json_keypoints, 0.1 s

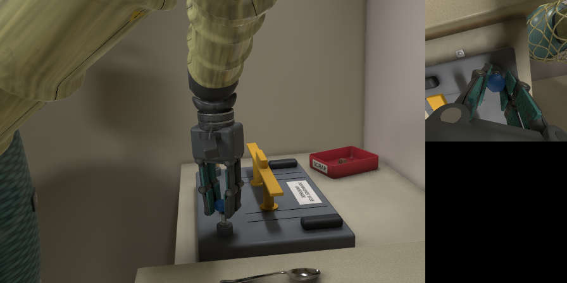R 525 -113 64, 0 0 -100, -71 70 0, 27. Base. Camera 306 -788 380, 29 92 -27, 95 -32 -8
{"arm": {"points": [525.3, -112.9, 184.1, 541.7, -129.8, 64.2, 508.5, -96.9, 64.1]}, "base": [0.0, 0.0, 0.000]}

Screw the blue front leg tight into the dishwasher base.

{"arm": {"points": [526.3, -111.7, 184.0, 533.1, -119.2, 64.0, 519.1, -104.9, 64.0]}}
